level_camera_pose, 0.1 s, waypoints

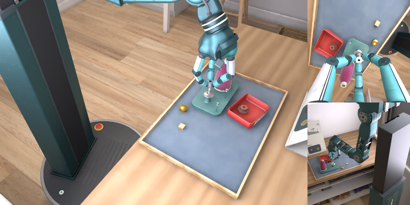R 155 485 559, 0 100 0, -78 0 62, 16, tips 0 -17 152, 16 9 153, -12 7 153. Base. Camera 1368, 0 72 70, 100 1 0
R539621390500600500422500562016t500500500i500500500m500500500 B500500500

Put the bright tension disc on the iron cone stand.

R540625393500600500421500561002t500504498i491495495m508495496
